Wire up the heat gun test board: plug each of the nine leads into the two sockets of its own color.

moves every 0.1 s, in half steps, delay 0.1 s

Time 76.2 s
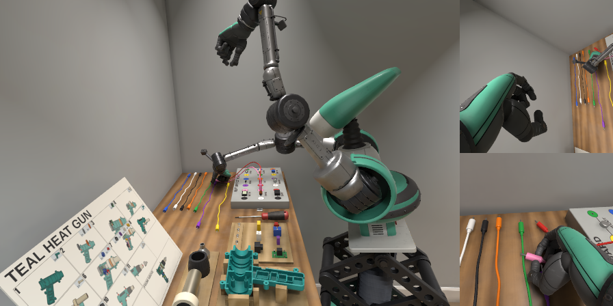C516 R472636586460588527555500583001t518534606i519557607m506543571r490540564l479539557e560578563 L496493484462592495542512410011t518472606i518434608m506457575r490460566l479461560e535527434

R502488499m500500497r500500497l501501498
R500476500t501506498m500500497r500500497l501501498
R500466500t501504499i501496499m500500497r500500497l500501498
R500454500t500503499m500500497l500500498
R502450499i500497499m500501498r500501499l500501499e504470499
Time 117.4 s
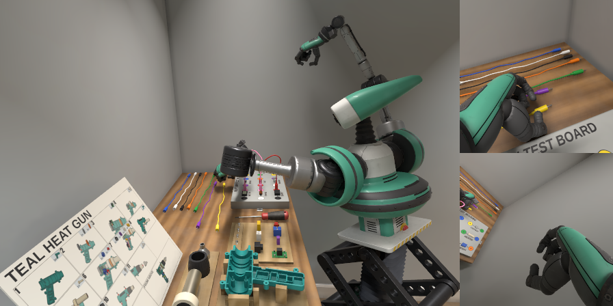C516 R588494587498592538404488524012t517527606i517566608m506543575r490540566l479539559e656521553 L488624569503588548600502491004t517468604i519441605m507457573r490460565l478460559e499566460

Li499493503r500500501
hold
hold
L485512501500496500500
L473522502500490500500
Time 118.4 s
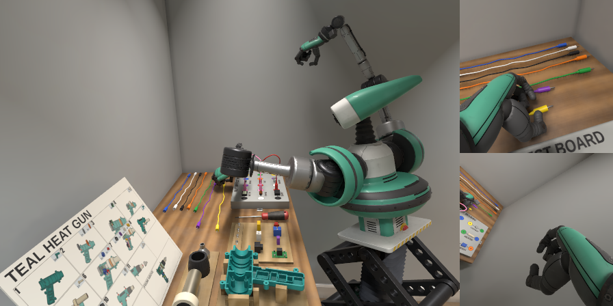C516 R588494587498592538404488524012t517527606i517566608m506543575r490540566l479539559e656521553 L484631570501588548600500498012t517472606i518434608m506457574r490460566l478461560e499569463

L500530500
L500518500
hold
hold
Lt500501501
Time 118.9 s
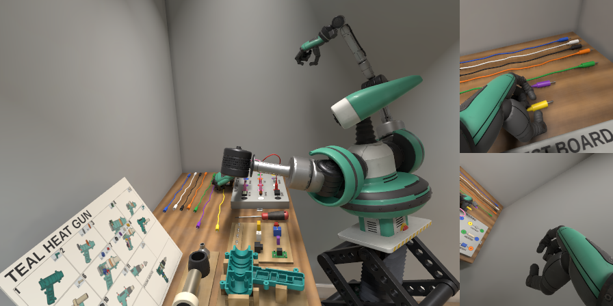C516 R588494587498592538404488524012t517527606i517566608m506543575r490540566l479539559e656521553 L484635570501588548600500498011t518472606i518434608m506457574r490460566l478461560e499570464

Lt500498501i500503500
Lt500496500i500505500
hold
Lt500497500i501505500
Li501505500
Lt499498501
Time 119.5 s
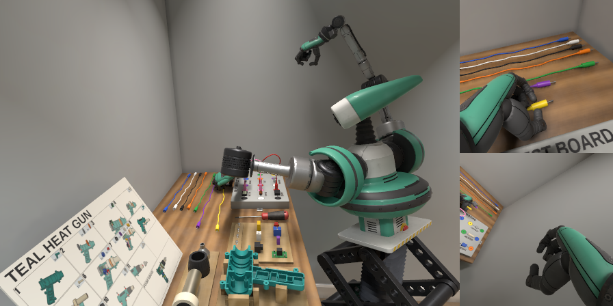C516 R588494587498592538404488524012t517527606i517566608m506543575r490540566l479539559e656521553 L484635570501588548600500498005t518468606i518440607m506457574r490460566l478461560e499570464

L500504500t499497500i500504500
Lt499501500i499500500
Lt500499499i500502499m500500499r500500499l501499499
Lt500496498i501504498m500500497r500500497l501500497
Lt500494497i501506497l501500497
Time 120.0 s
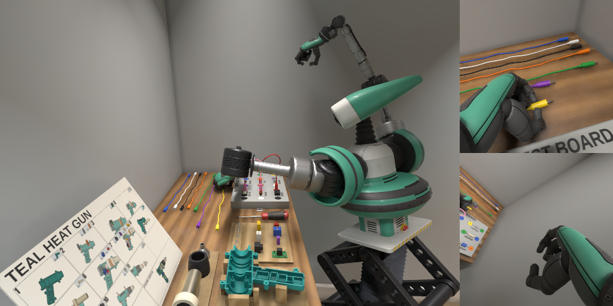C516 R588494587498592538404488524012t517527606i517566608m506543575r490540566l479539559e656521553 L484635570501588548600500498002t518467606i519443607m506457574r490460566l479461559e499570464

L502496499t500495498m500500497r500500497l501500497
L502486499t500494498i501506497m500500497r500500497l501499497
L500474500t500496499i501505498m500500497r500500497
L500466500t500498499i500503499m500500497r500500497l500500498
L502456499t500499499m500500497l500500498
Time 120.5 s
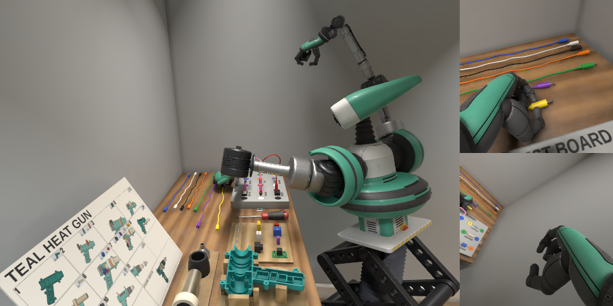C516 R588494587498592538404488524012t517527606i517566608m506543575r490540566l479539559e656521553 L484632570501588548600500498001t518466606i519443607m507457569r490460561l479460554e499569464

L501452497m500500497r500499498l500499499
L500466500m500499498
L500486500r499498500l500499500
hold
hold
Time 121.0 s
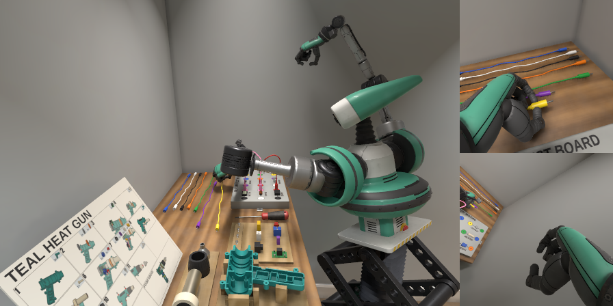C516 R588494587498592538404488524012t517527606i517566608m506543575r490540566l479539559e656521553 L484625570501588548600500498001t518466606i518443608m507456565r490459559l479459553e500567462

L505464502485506501500e509474512
L511430507473512502500
L519414510467516504500m500500501
L522430509465516504500t500499500
L523438511463514505500
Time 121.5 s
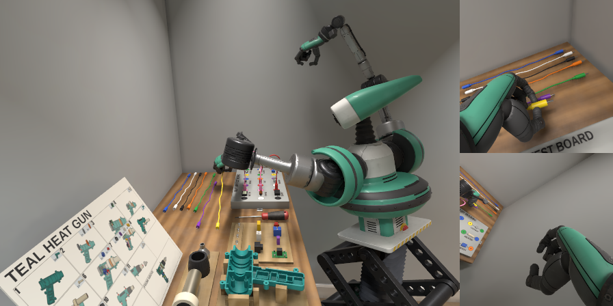C516 R588494587498592538404488524012t517527606i517566608m506543575r490540566l479539559e656521553 L486614571503594535600501491001t518466606i518443608m507456565r490458559l478459553e502561466

L524446513466514506500
L527456516466514506500e532464552
L529462515467516508500
L531468514467514510500
L533476513467514510500
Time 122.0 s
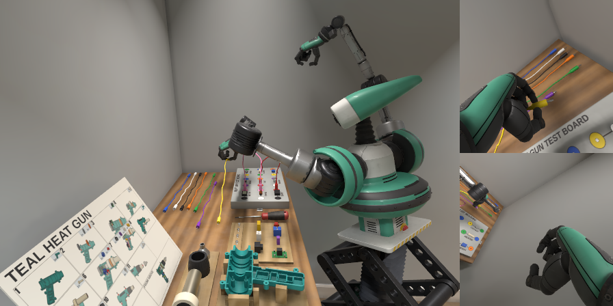C516 R588494587498592538404488524012t517527606i517566608m506543575r490540566l479539559e656521553 L492601573500600505597501478002t518466606i518443608m507456566r490458559l478459553e509552479

L531484514467514510500
L532492516468514512500
L532498516469514514500
L533502515467514514500
L531510514467514514500
